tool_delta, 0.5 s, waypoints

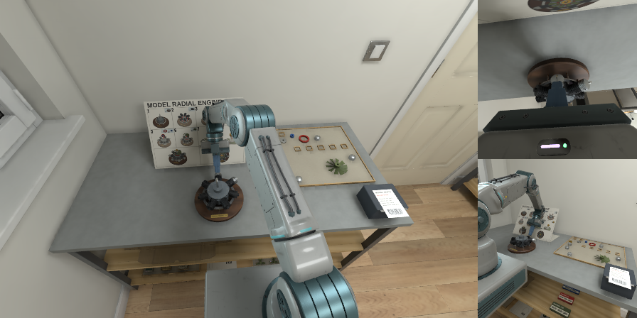R -89 688 562, 6 81 -59, 100 -2 7, 0. Base. Head -5 48. Camera 767, 0 74 67, 100 0 0

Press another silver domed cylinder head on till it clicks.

R506532471502513504540 B500500501
